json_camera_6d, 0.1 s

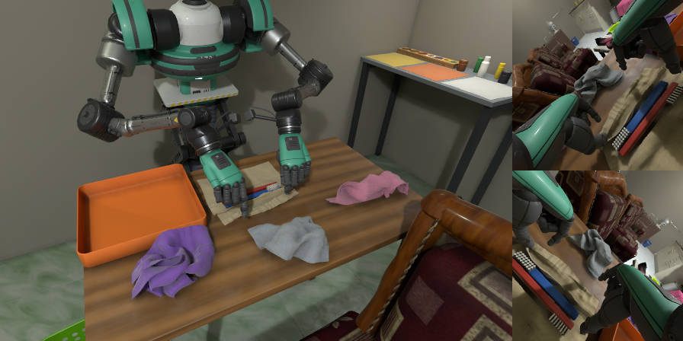R -61 78 760, -1 83 55, 66 42 -62, 60, tips 15 -4 125, 15 98 126, 6 44 74, -10 40 66, -22 39 59. L 78 40 826, -1 83 56, -15 -56 82, 12, tips 15 -27 124, 15 -66 126, 6 -44 74, -10 -40 66, -22 -39 60. Base. Camera 541, 1 -83 -56
{"right": {"position": [-0.061, 0.078, 0.760], "rotation": [0.750, -0.360, 0.555, 0.662, 0.416, -0.624], "gripper": 0.060, "thumb": [0.015, -0.004, 0.125], "index": [0.015, 0.098, 0.126], "middle": [0.006, 0.044, 0.074], "ring": [-0.010, 0.040, 0.066], "little": [-0.022, 0.039, 0.059]}, "left": {"position": [0.078, 0.040, 0.826], "rotation": [-0.989, 0.074, -0.131, -0.151, -0.557, 0.817], "gripper": 0.012, "thumb": [0.015, -0.027, 0.124], "index": [0.015, -0.066, 0.126], "middle": [0.006, -0.044, 0.074], "ring": [-0.010, -0.040, 0.066], "little": [-0.022, -0.039, 0.060]}, "base": [0.000, 0.000, 0.000]}

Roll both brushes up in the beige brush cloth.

{"right": {"position": [-0.061, 0.079, 0.760], "rotation": [0.744, -0.365, 0.560, 0.668, 0.403, -0.625], "gripper": 0.057, "thumb": [0.015, 0.000, 0.126], "index": [0.015, 0.095, 0.127], "middle": [0.006, 0.044, 0.073], "ring": [-0.010, 0.040, 0.065], "little": [-0.021, 0.039, 0.060]}, "left": {"position": [0.076, 0.040, 0.826], "rotation": [-0.990, 0.068, -0.125, -0.142, -0.551, 0.823], "gripper": 0.012, "thumb": [0.015, -0.028, 0.124], "index": [0.015, -0.065, 0.126], "middle": [0.006, -0.044, 0.074], "ring": [-0.010, -0.040, 0.066], "little": [-0.021, -0.040, 0.060]}, "base": [0.000, 0.000, 0.000]}
